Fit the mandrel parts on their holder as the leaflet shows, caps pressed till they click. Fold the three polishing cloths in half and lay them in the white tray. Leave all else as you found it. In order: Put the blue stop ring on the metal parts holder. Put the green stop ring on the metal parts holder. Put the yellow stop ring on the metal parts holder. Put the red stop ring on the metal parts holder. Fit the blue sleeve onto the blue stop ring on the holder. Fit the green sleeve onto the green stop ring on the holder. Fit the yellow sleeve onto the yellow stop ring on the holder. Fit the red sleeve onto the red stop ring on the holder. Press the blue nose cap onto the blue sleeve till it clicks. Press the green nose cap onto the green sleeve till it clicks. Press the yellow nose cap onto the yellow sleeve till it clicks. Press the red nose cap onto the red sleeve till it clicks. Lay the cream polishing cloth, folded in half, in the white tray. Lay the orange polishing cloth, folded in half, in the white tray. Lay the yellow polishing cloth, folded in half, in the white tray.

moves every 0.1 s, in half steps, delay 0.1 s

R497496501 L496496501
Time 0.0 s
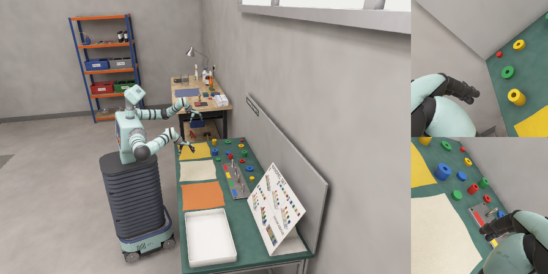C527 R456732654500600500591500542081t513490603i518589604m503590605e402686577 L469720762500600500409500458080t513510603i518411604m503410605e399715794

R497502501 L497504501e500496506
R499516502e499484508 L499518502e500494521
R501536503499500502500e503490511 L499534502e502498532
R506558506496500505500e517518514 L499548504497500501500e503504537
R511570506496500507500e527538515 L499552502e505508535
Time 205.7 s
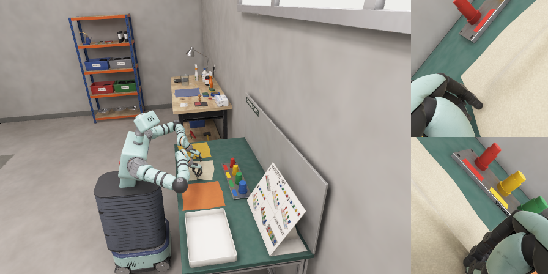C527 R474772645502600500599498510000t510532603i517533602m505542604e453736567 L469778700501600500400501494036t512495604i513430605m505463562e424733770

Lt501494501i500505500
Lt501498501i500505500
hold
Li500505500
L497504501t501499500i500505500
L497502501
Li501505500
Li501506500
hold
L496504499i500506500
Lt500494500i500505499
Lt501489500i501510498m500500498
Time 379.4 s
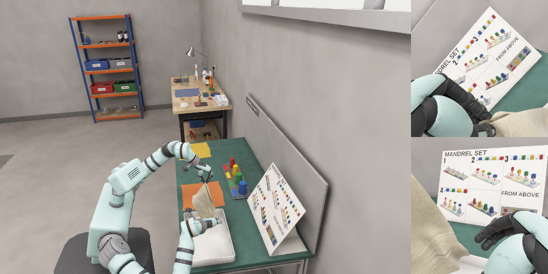C527 R497737496490566574599500513053t513507605i518572605m503571605e456750402 L493698523500600500401500487000t512469604i517457605m503455605e441684582

R499480483
R500478481
R500480481
R501480484
R501482485
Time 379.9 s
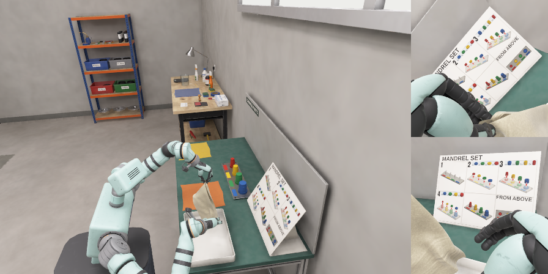C527 R497733491490566574599500513053t513507605i518572605m503571605e454747399 L493698523500600500401500487000t512469604i517457605m503455605e441684582

R499486489
R498490493
R499492497
hold
hold
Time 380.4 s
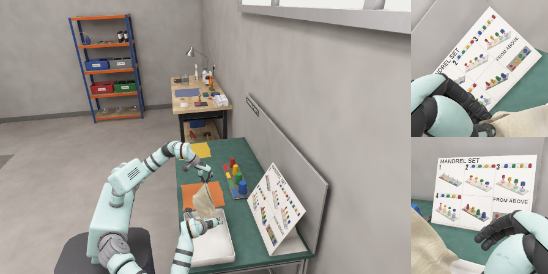C527 R498730488490566574599500513053t513507605i518572605m503571605e453745397 L493698523500600500401500487000t512469604i517457605m503455605e441684582

hold
hold
hold
hold
R497498501
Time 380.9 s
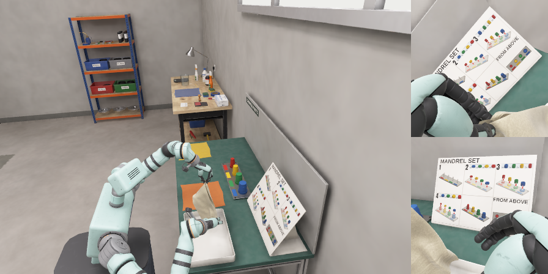C527 R498730488490566574599500513053t513507605i518572605m503571605e453745397 L493698523500600500401500487000t512469604i517457605m503455605e441684582

hold
hold
hold
hold
hold
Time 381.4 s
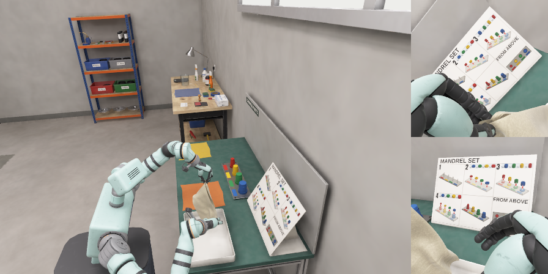C527 R498731488490566574599500513053t513507605i518572605m503571605e453745397 L493698523500600500401500487000t512469604i517457605m503455605e441684582

hold
hold
hold
hold
hold
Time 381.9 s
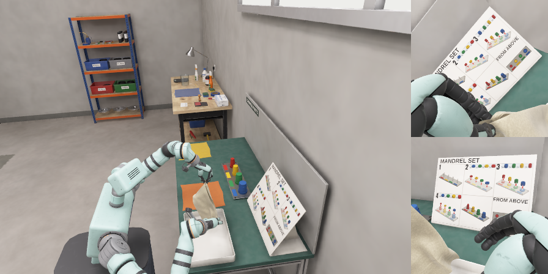C527 R498731488490566574599500513053t513507605i518572605m503571605e453745397 L493698523500600500401500487000t512469604i517457605m503455605e441684582

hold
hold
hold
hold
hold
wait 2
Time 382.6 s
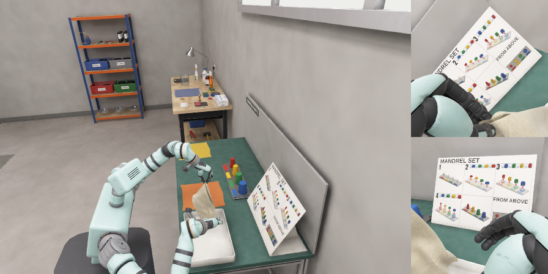C527 R498731488490566574599500513053t513507605i518572605m503571605e453745397 L493698523500600500401500487000t512469604i517457605m503455605e441684582

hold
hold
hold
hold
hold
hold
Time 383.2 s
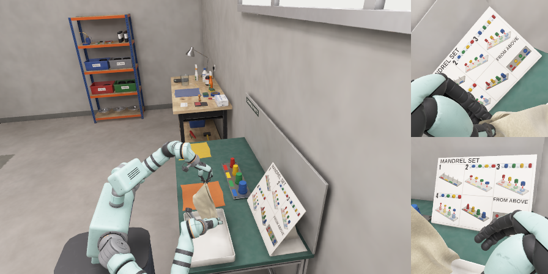C527 R498731488490566574599500513053t513507605i518572605m503571605e453745397 L493698523500600500401500487000t512469604i517457605m503455605e441684582

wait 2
R497498501502502501500 L497496501500498500500
R496500501504506499500 L501496503500496500500
R496502499504512499500 L504494501501494498500
R497502497504516499500 L506494502499494497500
R494504498507518498500 L508494502498492499500
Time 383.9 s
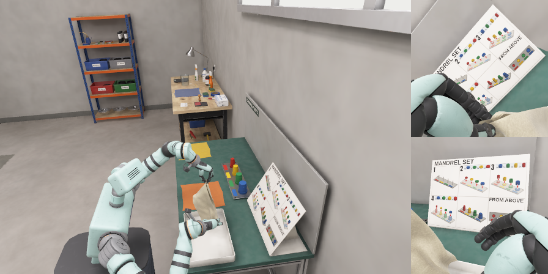C527 R498731488495564577600500507053t513507605i518572605m503571605e452746396 L494697523500600500401500484000t512469604i517457605m503455605e441683581

R494504498509520499500 L510494503500490500500
R497504497509520499500 L510492503500490500500
R497506497509522499500 L510492503500490500500e510506482
R496506501509522499500 L511492504501490498500e510506482
R495506503508520501500 L512494502501490498500
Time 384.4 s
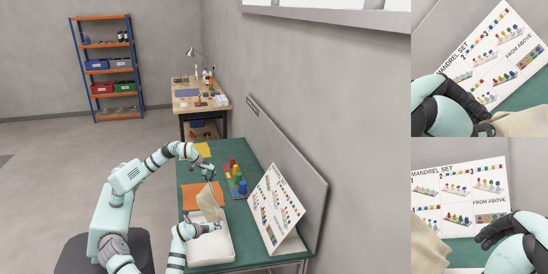C527 R498733487512557581599498487053t513507605i518572605m503571605e450749395 L498696523500600500403500475000t512469604i517457605m503455605e442683578

R497506503508520501500 L510494503500490500500
R497506503509522499500 L510492503500490500500
R498506506507522498500 L510492503501490498500
R499508510507520498500 L510492503501490498500
R500508513508520496500 L510494503498490499500
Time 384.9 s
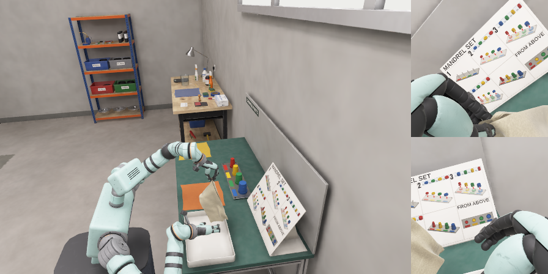C527 R498736488528551581594500467053t513507605i518572605m503571605e451752397 L502695523500600500406500465000t512469604i517457605m503455605e442681573

R501508515508522496500e514534536 L510494501498492499500
R501510517508520496500e515546551 L510492503501492498500
R502510520506520494500e512558561 L510492503501490498500
R503510524506522494500e508562572 L510494503500490500500
R504508527508522494500e501560576 L510492503500490500500
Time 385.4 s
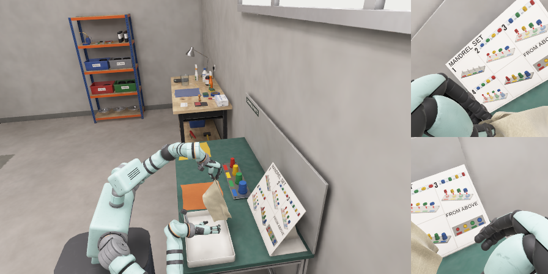C527 R500739492546543578586499449052t513507605i518572605m503571605e454762408 L506694523500600500410500457000t512469604i517457605m503455605e442681568

R504510527508522494500e494558576 L510492503501490498500
R504510527506522494500e490554575 L510492503501490498500
R504512527506520494500e487550573 L510494501500490500500
R504512527508520494500e482542568 L510494501500490500500
R504510527508522494500e481534565 L510494501501490498500
